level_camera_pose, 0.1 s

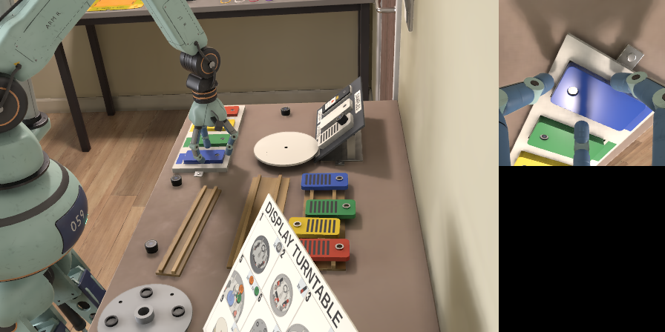R -170 766 1322, -1 100 1, -99 -1 14, 66, tips 0 -41 146, 36 21 147, -36 20 147. Base. Camera 803, -5 53 85, 100 10 0
R458691580499600501401499514066t500500500i500500500m500500500 B500500500

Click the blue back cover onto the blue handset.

R457690581499600501401499514057t500506500i495497500m506497500
